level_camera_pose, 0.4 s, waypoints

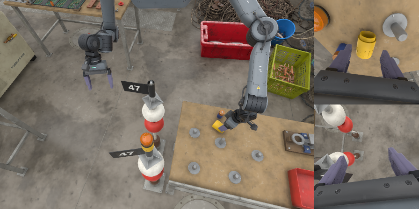R -286 698 521, 5 90 -43, -100 0 -10, 94. L 362 901 403, -15 98 14, -70 0 -71, 65. Base. Camera 1808, -1 86 51, 100 1 0
R429674380505590457400500490094 L590725351485598514430500429065 B500500500

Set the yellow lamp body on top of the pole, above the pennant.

R428674380 L589740353485598514430500429065
